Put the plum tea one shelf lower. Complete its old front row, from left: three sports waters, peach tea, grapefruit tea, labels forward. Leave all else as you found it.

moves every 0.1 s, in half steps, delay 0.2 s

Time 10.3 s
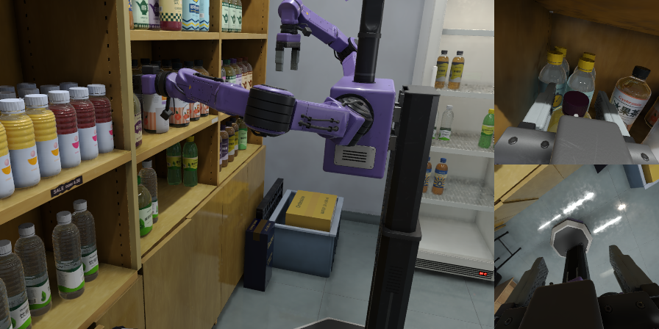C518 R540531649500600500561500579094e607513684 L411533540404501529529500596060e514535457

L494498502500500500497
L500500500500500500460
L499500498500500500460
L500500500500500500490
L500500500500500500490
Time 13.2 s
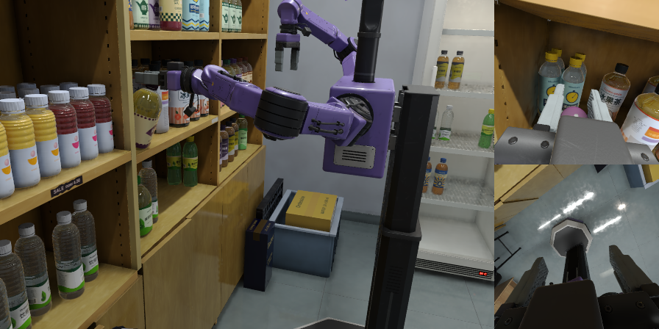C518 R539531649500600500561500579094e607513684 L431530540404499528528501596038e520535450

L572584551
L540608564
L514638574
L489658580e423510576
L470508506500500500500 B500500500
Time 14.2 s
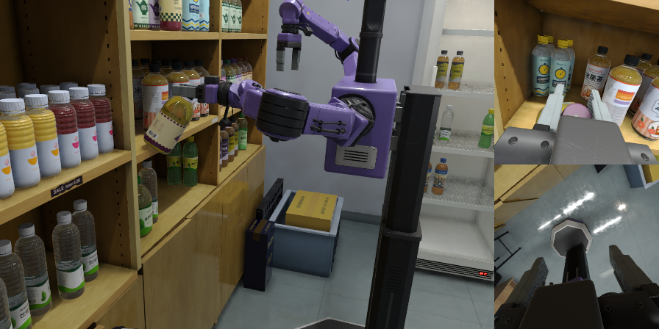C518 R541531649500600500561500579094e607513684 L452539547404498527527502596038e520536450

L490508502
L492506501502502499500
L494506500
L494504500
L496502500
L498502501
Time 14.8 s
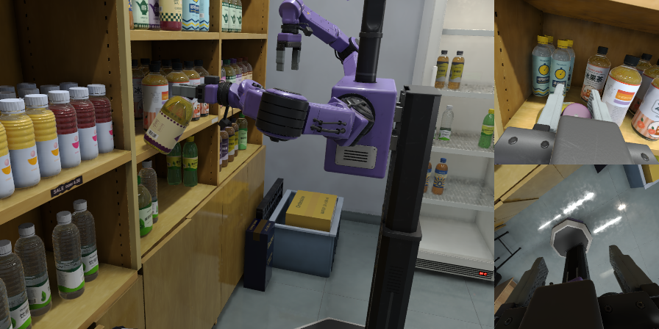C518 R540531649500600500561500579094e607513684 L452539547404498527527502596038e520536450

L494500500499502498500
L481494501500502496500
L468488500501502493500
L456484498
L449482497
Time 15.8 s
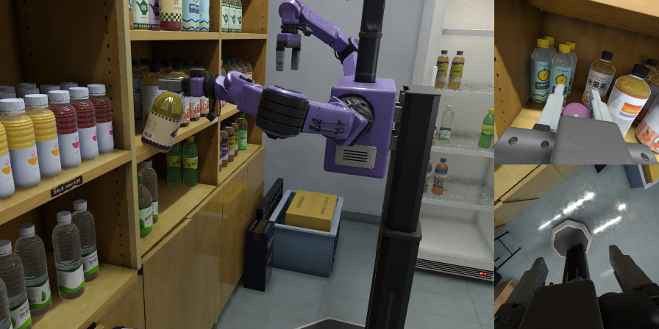C518 R540531649500600500561500579094e607513684 L442535546404501528528499596038e520535451

L448494495
L455490496
L468482500
L479474502
L490468502
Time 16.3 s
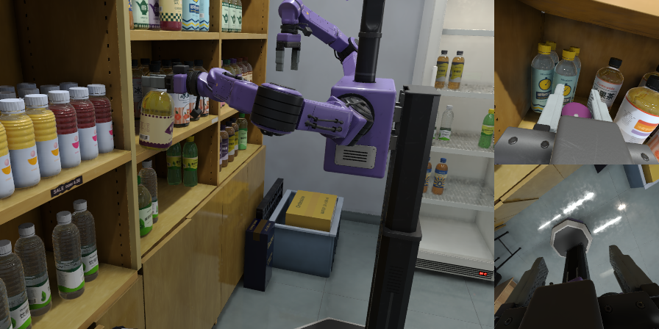C518 R540531649500600500561500579094e607513684 L431533545404501528528499596037e518534453

L498472501
L504480500
hold
hold
hold
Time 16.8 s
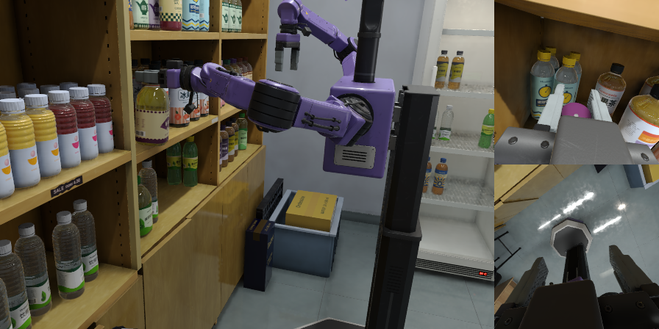C518 R540531649500600500561500579094e607513684 L427529545404501528528500596037e517532454

hold
hold
hold
L507492501
hold
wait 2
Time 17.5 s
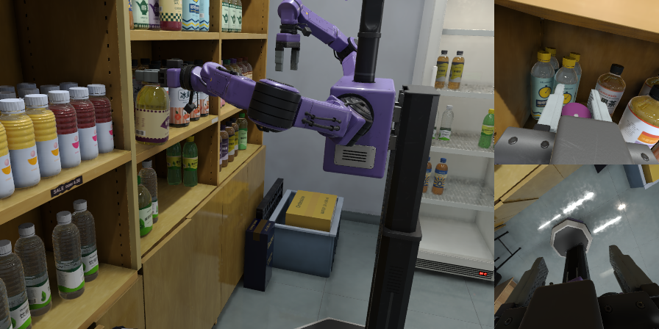C518 R540531649500600500561500579094e607513684 L427529545404501528528500596037e517532454

L523496504500504500500
L543498506500506500500
L575500511500510500500
L597506517500512500500e525520471
L607526530500514500500
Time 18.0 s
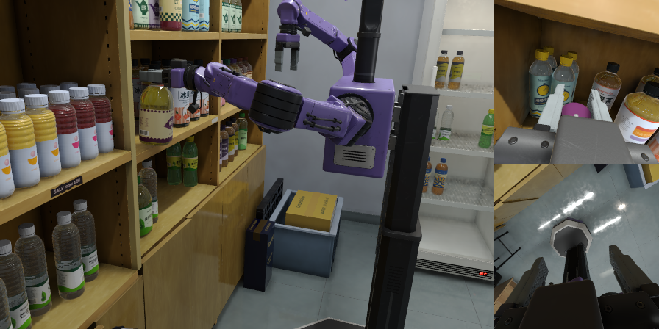C518 R539531649500600500561500579094e607513684 L431529546405501530530500595037e518532453

L599554542500514500500
L573580553500510500500
L546602561500506500500
L528612564500504500500
L522616565500504500500
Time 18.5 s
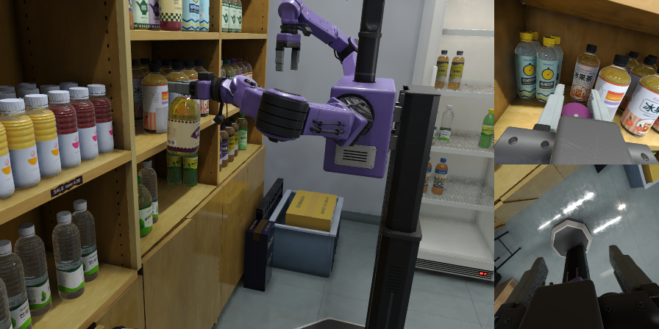C518 R540531649500600500561500579094e607513684 L449537552407501538538500593037e520536450

L521616563e438522570
L521614563
L521614563500504500500
L521614563
L519616564e451544587
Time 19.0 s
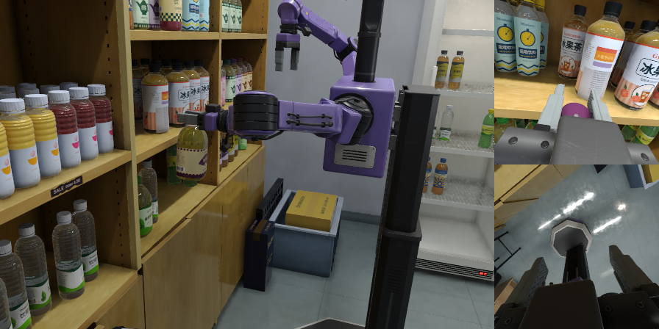C518 R540531649500600500561500579094e607513684 L454564566408500539539499592037e508539463

L519616564497504499500e458552588
Re502500499 L515616565e465560589
L509612565499504498500
L490604571500504500500
L467592574500506500500
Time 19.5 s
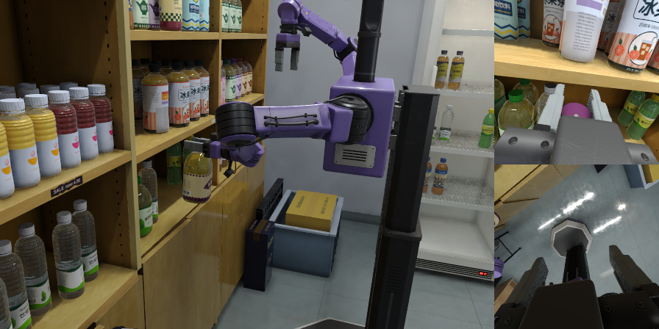C518 R540531649500600500561500579094e607513684 L456589580409500541541500591037e498548481

L437570575
L414548571497506499500e498536565
L397528567497506499500
L393516560499506498500
L402510552499506498500
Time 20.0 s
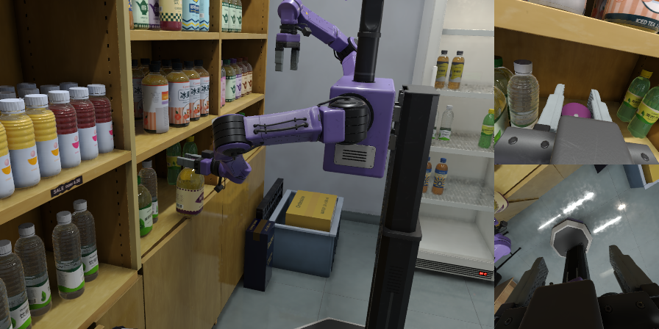C518 R540531649500600500561500579094e607513684 L445606595410500544544500590037e495559500

L421508540
L449510524
L474512510
L490508502
L499506496
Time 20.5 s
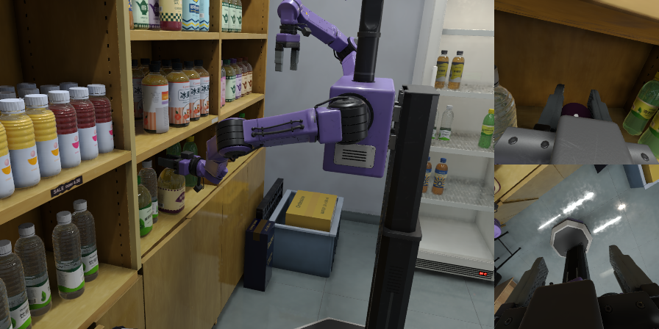C518 R539532649500600500561500579094e607513684 L428611605412500547547500588037e496564511

hold
hold
L499508498498502501525
hold
L501508497
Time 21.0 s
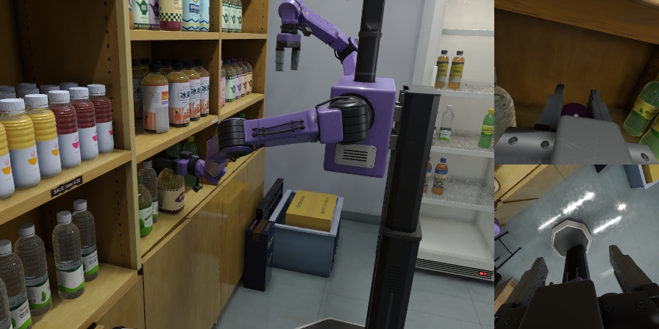C518 R540531649500600500561500579094e607513684 L428611605412500547547499588037e496565512

L499500498500500500500
L503500497
L515498490e499502486
L531496481500500500503e497498471
L558494468
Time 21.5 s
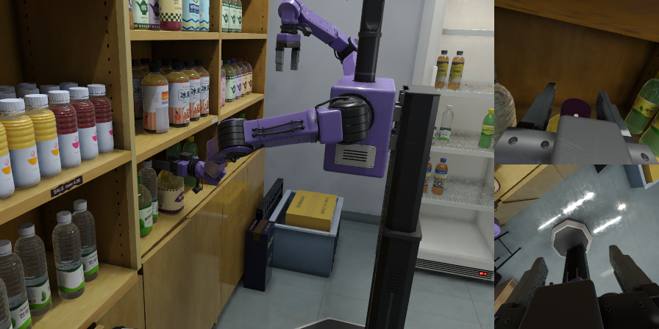C518 R540531649500600500561500579094e607513684 L428612605412500548548500588062e496565512

L579492455500500500503
L599488445
L607484440500498500505e499482438
L599464435499496498500e501476433
L580442431498494494505
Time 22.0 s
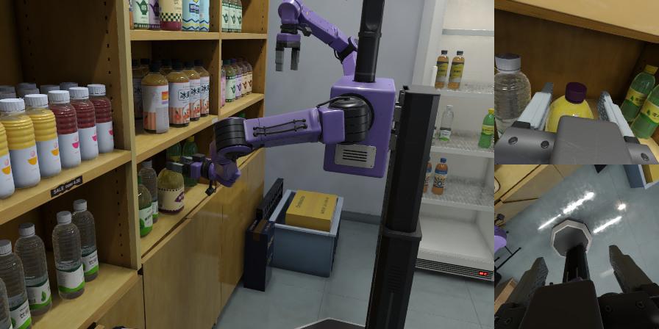C518 R540531649500600500561500579094e607513684 L442610597412501548548500588073e495562503

L551416434496492491500
L527398438496490489505
L511388442496490489500e517428424
L503384443495490487504e525432421
L499380444495490487500e530434425
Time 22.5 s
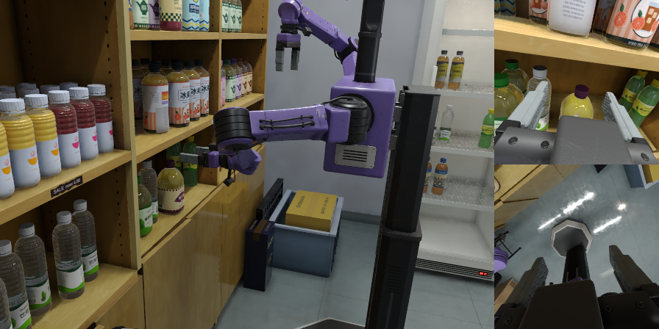C518 R540531649500600500561500579094e607513684 L455596584410507544544499590083e496553488

L497380445493490488504e535438426
L496378448493494488500e541444430
L495378450493496488500e545448430
L496378452495500487500e550456431
L495378455496502489503e551464434
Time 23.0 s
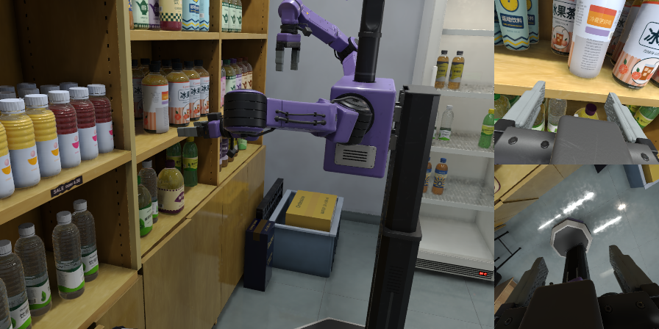C518 R540531649500600500561500579094e607513684 L455574573409516538538500592091e502540472

L494376457496508491500
L493378460496512491500
L492380464496514491500
L491386467497514493500
L493406473498512494500
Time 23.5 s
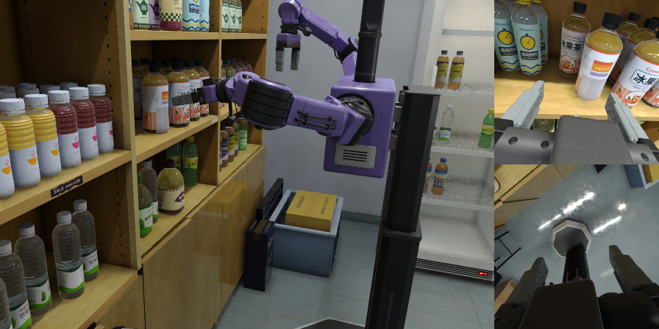C518 R540531649500600500561500579094e607513684 L454546563412525541542500591094e513532459

L496430480498510494500
L497460488
L498480494
hold
hold
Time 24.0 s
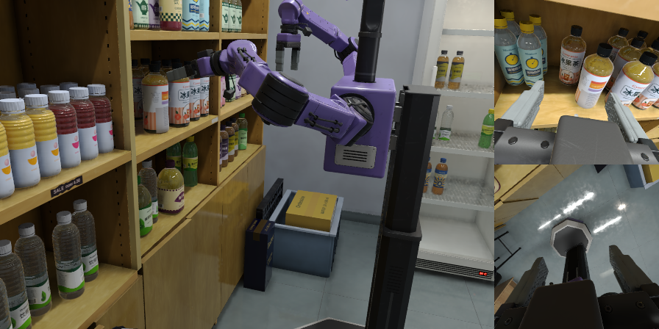C518 R540531649500600500561500579094e607513684 L453530558417530546549500587094e519529453

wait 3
L498502501
L496502500
L496502500
hold
hold
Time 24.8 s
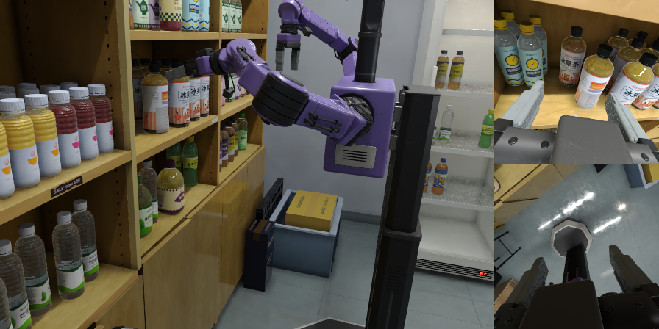C518 R540531649500600500561500579094e607513684 L452530558417530546549500587094e519529453

hold
L499498518503498503497
L496496538506496509491
L490494571508492514500e453478560
L487494598510490520493
L485492620512488525500
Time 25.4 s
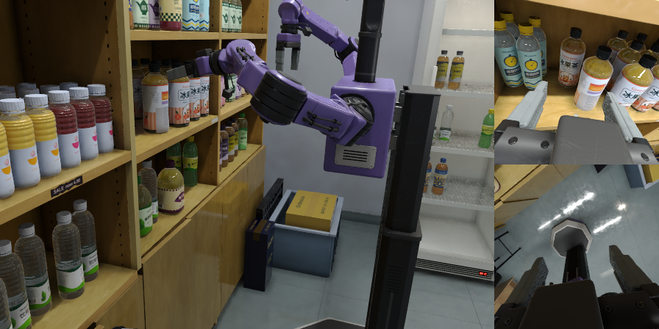C518 R540531649500600500561500579094e607513684 L452530560416528546548500588085e518528455

L485490631513486527494
L485488631514486529500e444468645
L489488623511486528497e456476644
L491492603508488520500
L494494576505492513500
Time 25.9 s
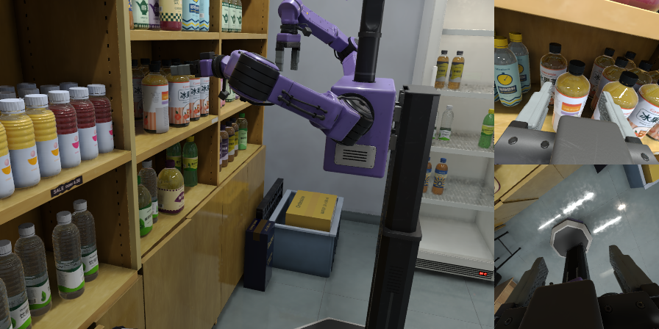C518 R540531649500600500561500579094e607513684 L449528581409513540541500591072e505521478

L496496545
hold
hold
hold
hold
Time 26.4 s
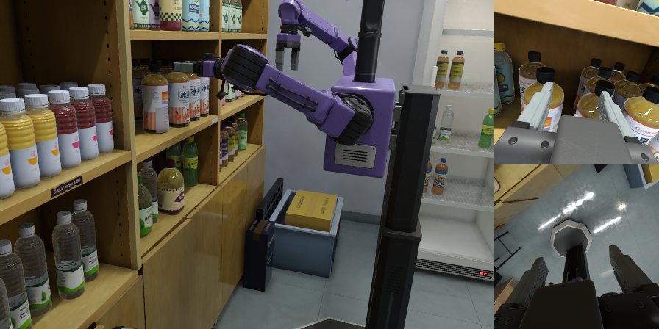C518 R540531649500600500561500579094e607513684 L447527599406500535535500594069e502518496

hold
L498500516500498500497
L496500532500496500500
L494502554500492500496
L490502571500490500491
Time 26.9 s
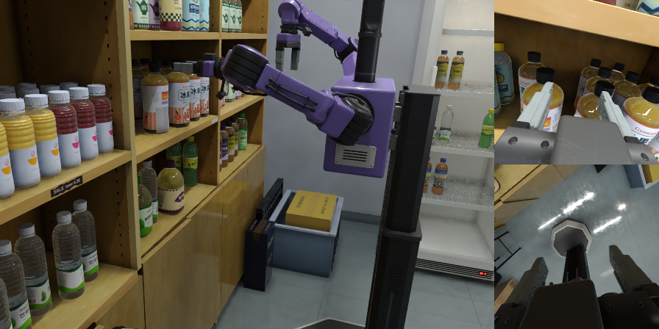C518 R540531649500600500561500579094e607513684 L447527599406500534534500594066e502518497

L479500577500490500500
L468500571e500518582
L460498550500496500500e498524559
L457500528
L468498513
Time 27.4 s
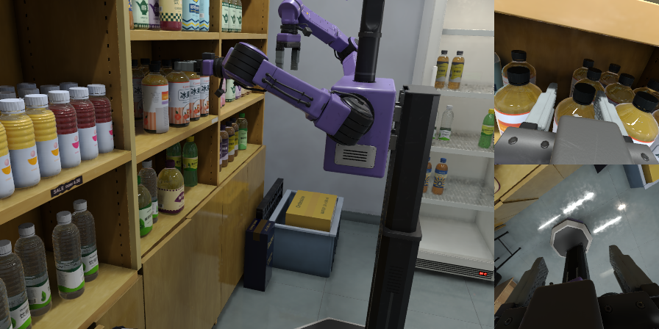C518 R540531650500600500561500579094e607513684 L443527613404500529529500596057e502518513

L482500503500500500497
hold
L500500500500500500460
L500500500500500500460
L499500498500500500490
